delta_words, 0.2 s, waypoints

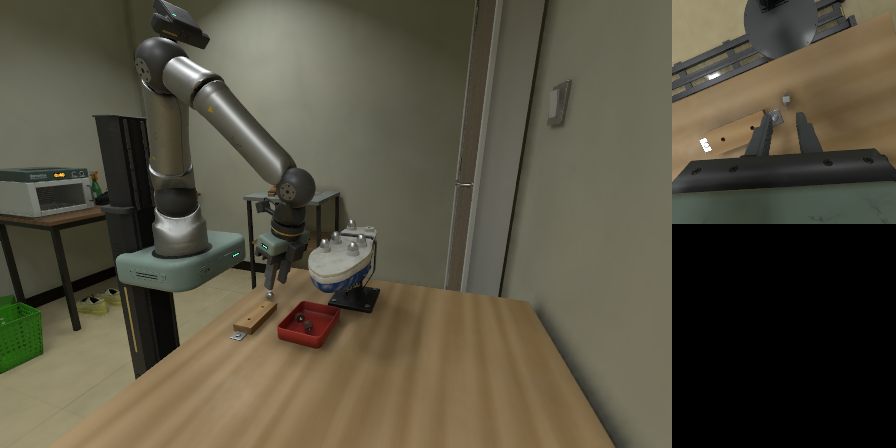R -131 293 626, -24 96 17, 57 0 82, 30. Base. Camera 348, 0 25 97, 100 -1 0

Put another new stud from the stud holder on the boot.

R left 15 down 14 away 16 tipaway 7 cw 5 tipleft 8 B500499500
